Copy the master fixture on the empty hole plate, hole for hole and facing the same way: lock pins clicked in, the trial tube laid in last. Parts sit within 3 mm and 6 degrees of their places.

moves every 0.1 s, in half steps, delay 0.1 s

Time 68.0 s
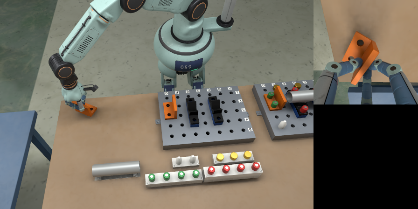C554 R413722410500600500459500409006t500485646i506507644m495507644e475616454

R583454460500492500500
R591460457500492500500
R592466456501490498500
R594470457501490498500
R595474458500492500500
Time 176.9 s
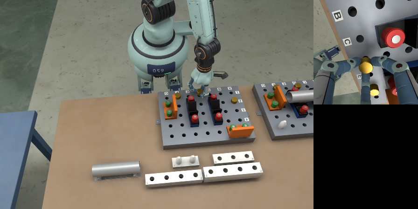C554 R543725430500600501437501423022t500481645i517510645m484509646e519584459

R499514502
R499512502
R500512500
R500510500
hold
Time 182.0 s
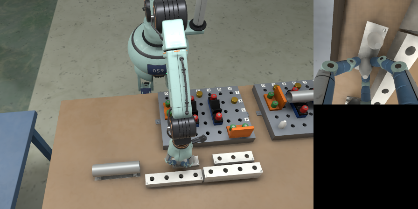C554 R517733351500600500484500401019t500481645i514508645m486508645e508619421

R500498500t500520490m523487485
R500494500t500519490i477486485
R500476500m522487486
R503456504t500518491i478487486m521487487
R512438520500502500500m521488487
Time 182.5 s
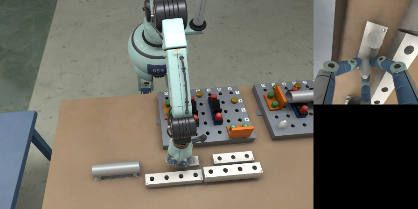C554 R517730351500600500484500401017t500482645i514508645m486508644e507616423

R526428540500504500500t500517491i479487486m520488487
R539430554500506500500
R545438567503508499500t500516492i480487487m520488488
R549448573503506499500
R552454575502506501500
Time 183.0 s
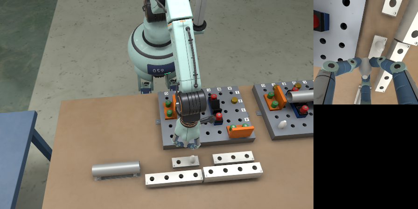C554 R525712365500600500479500402017t500482645i514508645m486508645e511598437

R556460580502508501500
R555466581501508498500i480488488m518489488
R555470581501506498500t500516492i481489488
R556474584503506499500m518489489
R558480585503506499500
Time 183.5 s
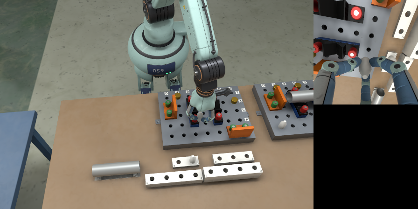C554 R540702388500600499473499404018t500482645i514508645m486508645e514586454

R557486582501506498500
R560490586501508498500
R560498586503508499500
R558508585503506499500
R555518581503506499500
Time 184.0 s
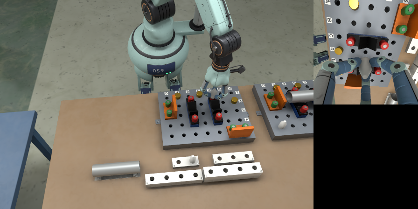C554 R555699412500600499466499406018t500482645i514508645m486508645e516580466

R555534579501506498500
R550550571501506498500
R538568555503506499500
R525578537501506498500
R515568518501506498500
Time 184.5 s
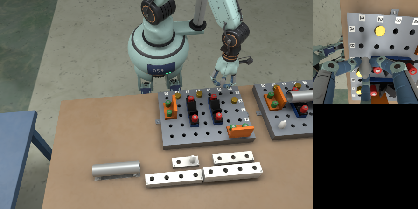C554 R567713431499600500461500408018t500482645i514508645m486508645e526583464

R505550507
R501526503
hold
R500500500
hold
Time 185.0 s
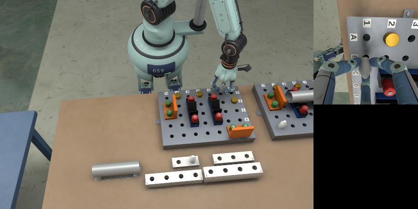C554 R568722432500600500459500409018t500482645i514508645m486508645e530587461

hold
R499504497
R498510495502500501500
R499514497
R500516500
R500514500
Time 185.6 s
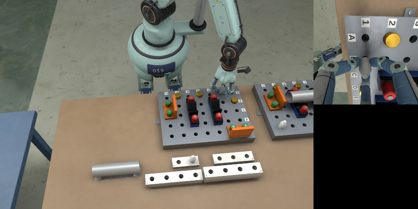C554 R568725432499600501459501409018t500482645i514508645m486508645e532588459

R500514500t500515493i482488489m517489490
R500512500
R500508500
R500504500
hold
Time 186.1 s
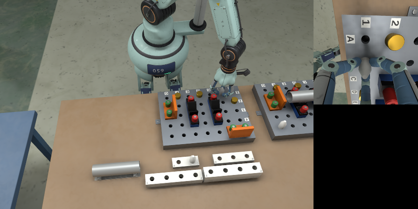C554 R568727432500600501459501409019t500481646i515508646m486508645e533590458

hold
Rt500508497i491494496m508495496
Rt500501500i499500500m501500500
Rt500498500i502501500m498501500
Rt500496500i503502500m497502500
Rt500493500i507504500m493504500
Rt500493501i507504501m492504501
Rt500496501m494503501
hold
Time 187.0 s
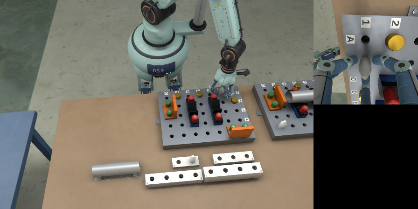C554 R568727432499600501459501409036t500473647i522513646m478513646e533590458

R500490500
R500470500
R498448499
R498432499500496500500
R493424487500492500500
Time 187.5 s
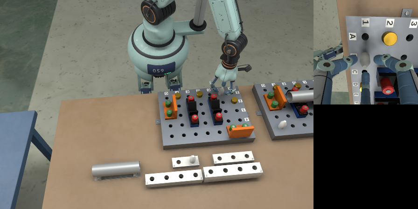C554 R568717432500600501460500408037t500473647i523513646m477513646e528584463

R485418469500488500500
R474426449500486500500
R464444429502486501500
R457466417501486503500
R455484408499484502500
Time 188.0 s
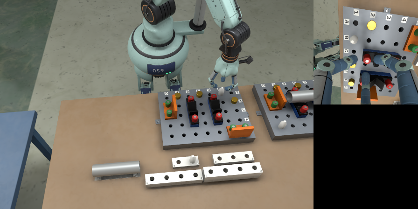C554 R560700416500600501472501404037t500473647i523513646m477513646e518580466

R454500410499486502500
R452510409499486502500
R453518407497486501500
R454522410497484501500
R454528410497484501500
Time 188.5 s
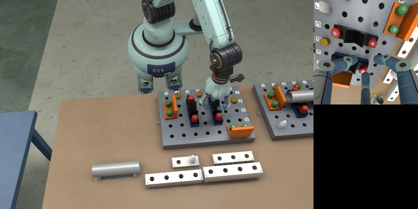C554 R548702391500600501487501401037t500473647i523513646m477513646e517588452

R457532414497486501500
R457536414497486501500
R457538414497486501500
R457542417499486502500
R459548418497486501500
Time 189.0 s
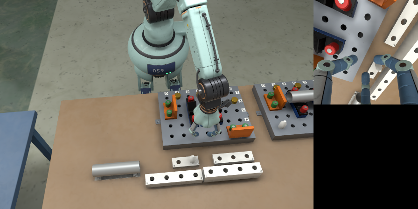C554 R537712367500600501500501400037t500473647i523513646m477513646e516601435

R462552424498486499500
R469556437498486499500
R480556459497490501500
R493552484
R499546497
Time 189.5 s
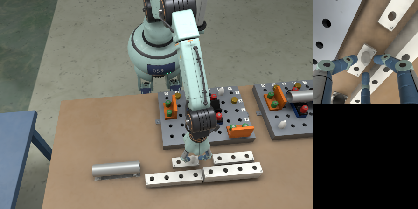C554 R530727352500600500510500401037t500473647i523513646m477513646e514617423

R500542500
R500530500
R502514501
hold
R500500500
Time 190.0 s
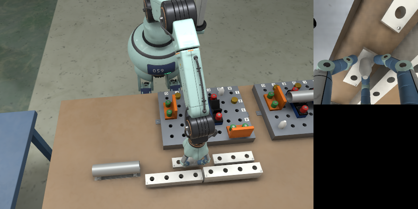C554 R530733352500600500510500401037t500473647i523513646m477513646e514620422

hold
Rt500506500i496498500m508495500
R499500502
Rt500506500i496498500m504498500
Rt500506500i496498500m504498500
Ri496498500
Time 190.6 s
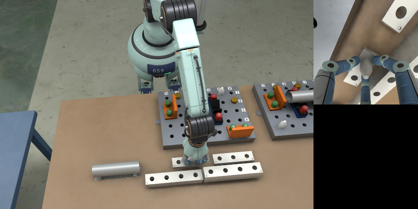C554 R530733353500600500510500401025t500480647i519511647m483509647e514620422

Rt500501500i498499500m501500500
Rt500504497i495497497m506497497
Rt500507496i492495496m509495495
Rt500506497i494496497m507495496
R500498500t500506498i493496497m508495496
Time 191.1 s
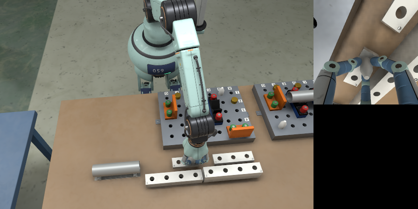C554 R530733353500600500510500401019t500483646i516510646m485509646e514620422

R500484500t500507497i491495496m509494496
R500466500t500508497
R490448513
R475436532t500507497i492495496
R459440553
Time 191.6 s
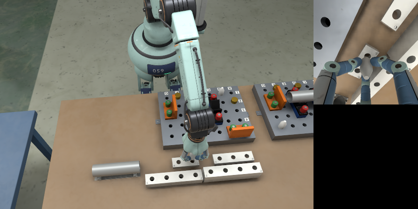C554 R528723356500600499510499401019t500483646i516510646m485508646e512611427

R447460571
R440482579
R440500579t500508496i491494495m510494494
R452514565i490494495m511494494
R470526541t500507497i492495496m509495495
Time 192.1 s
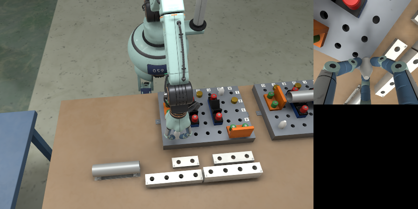C554 R512719375500600499510499401019t500483646i516509646m486508646e505596438

R486524517i493496497m508495496
R496514507t500506498
R499504502502500501500
hold
hold
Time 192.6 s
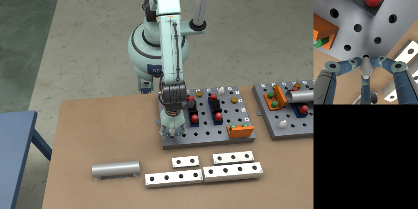C554 R510722377500600500510500400019t500483646i516509646m485508646e504597438

R501502498i494496497m507496496
R501508498m506496497
R500512500t500506497
R500516500
R500516500
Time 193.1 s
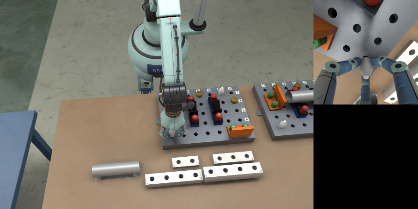C554 R510725377500600500510500400019t500483646i516509646m485508646e504598436

R500514500
R500510500m507495497
R500508500
R500506500
hold
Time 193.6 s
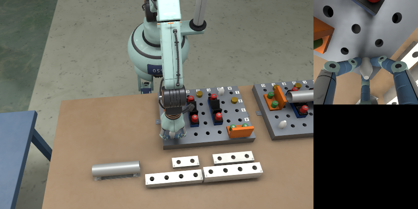C554 R510727377500600500510500400019t500482646i516509646m485508646e504600435

hold
R500500500t500503499i497498499m504498498
R500498500t500499500i499500500m501500500
Rt500498500i502501500m498501500
Rt500496500i504502500m496502500
Rt500490500i509505500m490506500
Rt500478500i519511500m480512500
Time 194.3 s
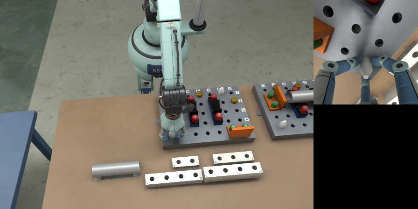C554 R510727377500600500510500400029t500477646i520512646m481510646e504600435

Rt500473500i524514500m475515500
R500496500t500479500
R500480500
R497460498
R486448492
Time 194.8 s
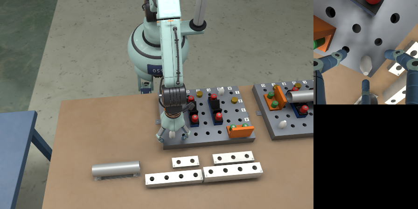C554 R510723377500600500510500401084t500450647i544525646m457525646e504597437

R471448482
R444464464
R420484451
R410496443
R410500443
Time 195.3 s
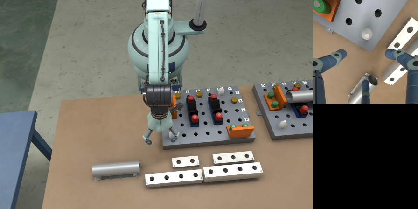C554 R494714366500600500510500401085t500449647i544525646m456525646e497599435

R411504446
R411506446
R412510444
R412514444
R416520446
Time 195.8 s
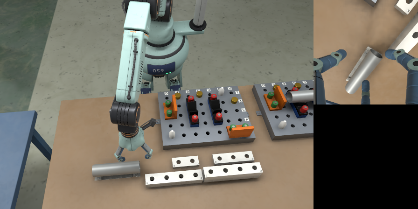C554 R470716350501600501510501401085t500449647i544525646m456525646e485613425

R422522452
R441526462
R461526476
R484516488
hold
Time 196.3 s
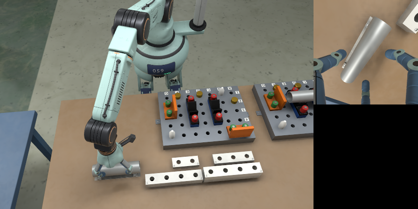C554 R456723341501600501510500401085t500449647i544525646m456525646e477628419

R500500500
R500500500
R500502500
R499512497499502502500
R499524497499504502500
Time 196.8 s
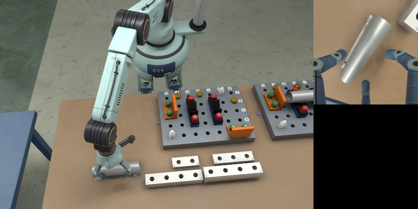C554 R456724341500600500509500400085t500449647i544525646m456525646e477628418

R500532500
R500534500
R500532500
R500526500
R500520500
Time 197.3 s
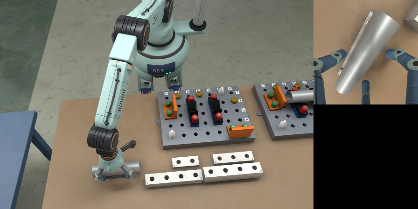C554 R456732341500600500508500400085t500449647i544525646m456525646e477632417

R500512500
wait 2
R500500500
hold
Rt500506500i494497500m505497500
Rt500512500i489494500m511494500
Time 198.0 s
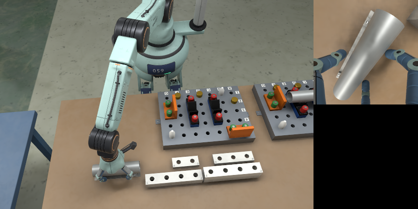C554 R456734341500600500508500400083t500450647i543525646m457525646e477633416

Rt500512500
Rt500512500i490494500m510494500
Rt500499499i490494500m510494500
Rt500497499i490494500m499500500
Rt500512497i492494497m509494497
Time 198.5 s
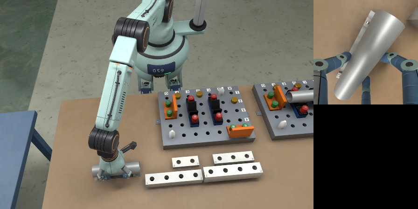C554 R456734341500600500508500400059t500457647i529518647m469518647e477633416

Rt500525494i485489493m518488492
Rt500532490i478484488m528483486
R500498500i479482488m523482488
R501492498t500531489i483480490m516481491
R505472503t500530490i483483490m515483491
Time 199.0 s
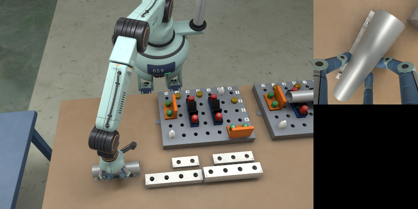C554 R456734341500600500508500400043t500461647i518517643m484518642e477633417

R513450510m514483491
R535434524
R559432538i488483491m512482491
R576440549i490482492m511482491
R582450555
